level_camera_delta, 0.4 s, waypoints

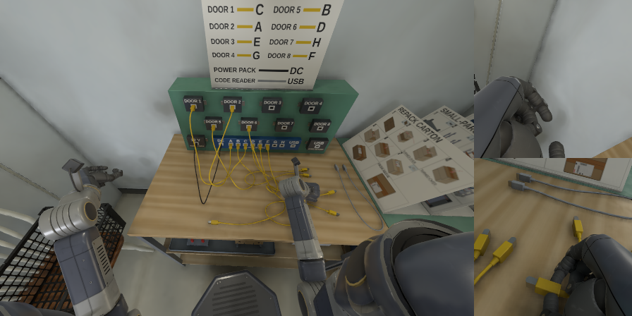R 304 638 383, 3 89 46, 100 1 -7, 1, tips 18 34 106, 18 57 109, 7 43 68, -10 40 60, -21 39 55. L -424 426 335, 17 52 83, 97 3 -22, 15, tips 17 -26 107, 17 -68 108, 7 -44 74, -10 -40 66, -21 -39 59. Base. Head -9 48. Camera 647, 0 74 67, 100 0 0

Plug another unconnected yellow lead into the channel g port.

R482464524502501528499t503521486i505480484m500500496r500501497l500500498 L500500500500500500501t500500500i500500500m500500500r500500499l500500500 B500500500 E499500
